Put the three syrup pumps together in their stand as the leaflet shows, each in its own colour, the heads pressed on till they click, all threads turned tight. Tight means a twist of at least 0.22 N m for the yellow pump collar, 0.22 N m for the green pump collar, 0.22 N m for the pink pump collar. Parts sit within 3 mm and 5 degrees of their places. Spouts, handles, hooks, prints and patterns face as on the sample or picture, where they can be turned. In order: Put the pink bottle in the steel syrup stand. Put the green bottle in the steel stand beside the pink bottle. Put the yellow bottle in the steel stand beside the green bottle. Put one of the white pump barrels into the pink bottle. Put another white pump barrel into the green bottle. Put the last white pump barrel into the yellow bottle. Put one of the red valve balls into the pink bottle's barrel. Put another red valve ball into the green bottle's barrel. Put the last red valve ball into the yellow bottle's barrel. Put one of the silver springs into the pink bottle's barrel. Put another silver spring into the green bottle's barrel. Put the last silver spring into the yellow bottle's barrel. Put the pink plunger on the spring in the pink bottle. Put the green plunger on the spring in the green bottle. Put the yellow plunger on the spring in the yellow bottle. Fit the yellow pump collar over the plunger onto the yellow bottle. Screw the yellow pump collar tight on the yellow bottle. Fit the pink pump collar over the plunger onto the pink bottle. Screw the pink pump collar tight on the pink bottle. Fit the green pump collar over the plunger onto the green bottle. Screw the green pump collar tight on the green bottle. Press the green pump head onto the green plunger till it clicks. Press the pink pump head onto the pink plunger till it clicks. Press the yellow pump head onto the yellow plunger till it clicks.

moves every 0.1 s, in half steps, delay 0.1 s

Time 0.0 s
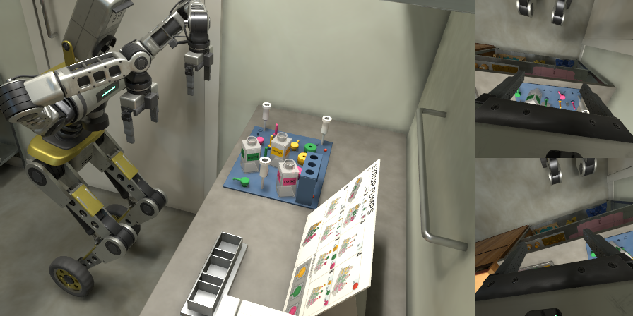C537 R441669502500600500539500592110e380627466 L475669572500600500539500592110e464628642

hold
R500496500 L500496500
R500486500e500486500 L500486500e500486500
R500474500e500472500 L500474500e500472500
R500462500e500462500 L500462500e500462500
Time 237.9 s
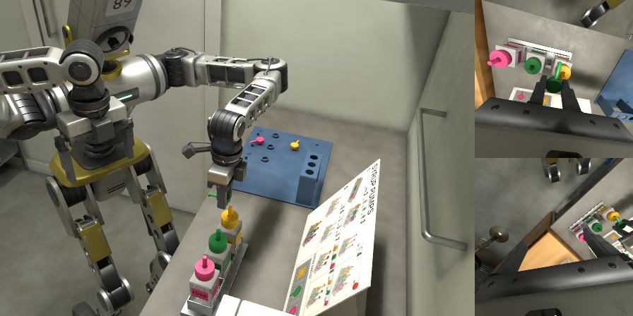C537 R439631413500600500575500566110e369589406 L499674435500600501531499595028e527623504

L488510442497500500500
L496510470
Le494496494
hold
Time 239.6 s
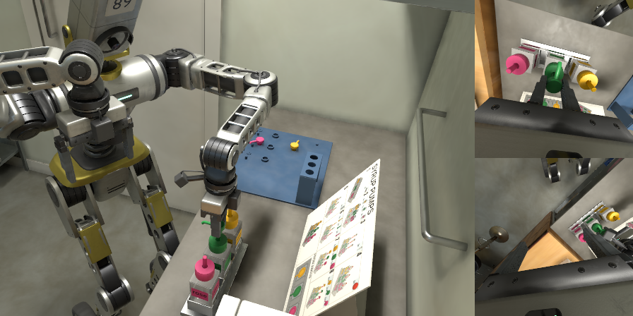C537 R439631413500600500575500566110e369589406 L497684424500600499530501595028e520628492

L500540503
L501540501
L501540504
hold
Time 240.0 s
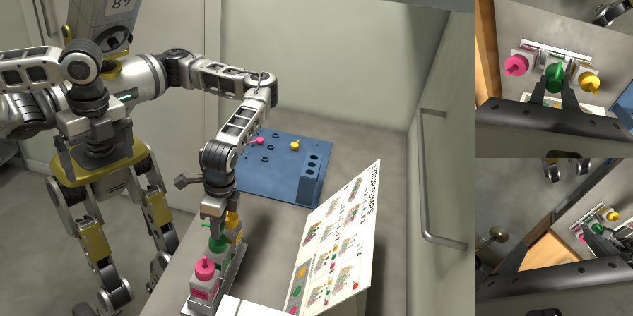C537 R439631413500600500575500566110e369589406 L497686424501600498530501595028e520629492

L500530503
L501518501
L501504501
L500502503
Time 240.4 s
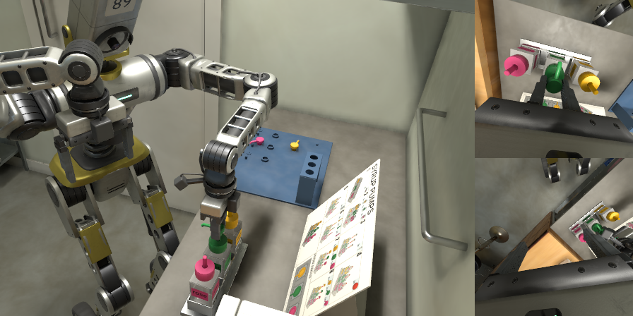C537 R439631413500600500575500566110e369589406 L497686424500600499530501595028e520629492

hold
hold
hold
L500502500501500501514
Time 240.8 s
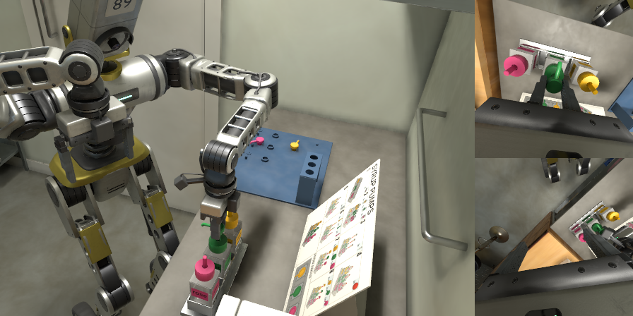C537 R439631413500600500575500566110e369589406 L497686424500600499530501595028e521629492

hold
hold
L500500500
L500496500
L501474501
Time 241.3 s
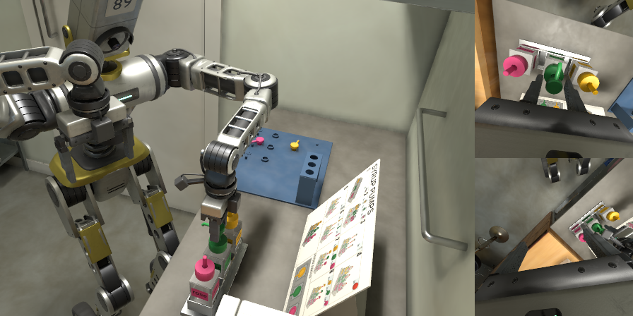C537 R439631413500600500575500566110e369589406 L497686424500600500530500595042e520629492

L503448509500498500500
L507426527500496500500
L512420550500494500500
L520450581500490500500
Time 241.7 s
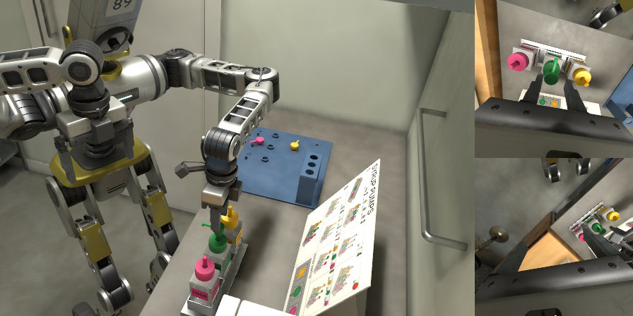C537 R439631412500600500575500566110e369589406 L497676426500600500529500596042e522624495

L526492608501488499500
L529518622500488500500e550504613
L529528622501488501500
L527536621501486501500
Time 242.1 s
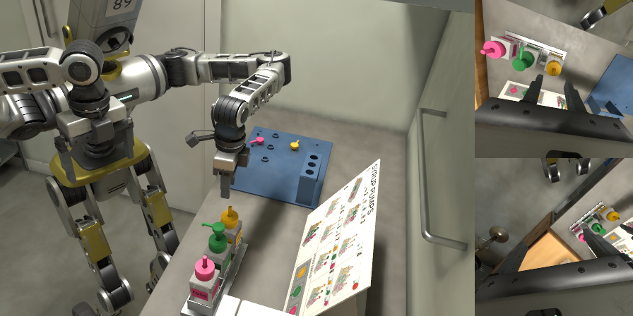C537 R440631413500600500575500566110e369589406 L502671448501600499521501598042e531621514

L529542619501484501500
L529544619503484500500
L527544618503484500500
L526546617501486501500
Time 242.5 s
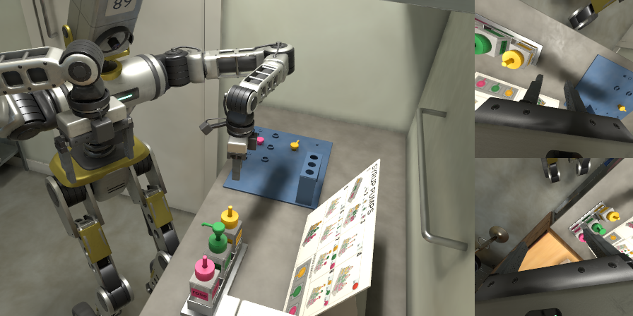C537 R440631413500600500575500566110e369589406 L508679473500600499510501599042e536627540

L527546618500486500500
L527544618501486499500
L527542615501486499500
L527544615501486501500
